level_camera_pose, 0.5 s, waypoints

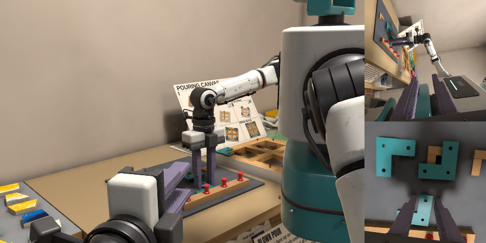R 58 437 1057, 0 100 0, 81 0 59, 38. L -7 207 505, 32 0 95, -1 -100 0, 30. Base. Camera 458, 0 23 97, 100 2 0
R514609514500600500581500559038 L498552376532500595499400500030 B500500500

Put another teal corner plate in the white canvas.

R514608514500600500581500559000 L498552376532499595499400500030
